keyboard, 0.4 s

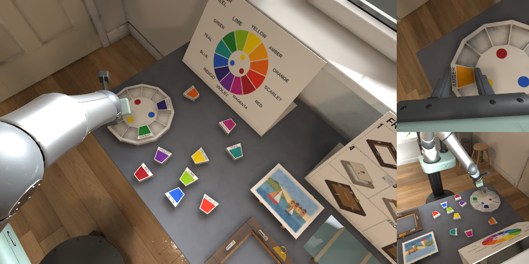R -253 716 395, -22 88 43, 95 10 28, 42. Camera 771, 3 91 42, 100 -3 0

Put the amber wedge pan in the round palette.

> f5 x10
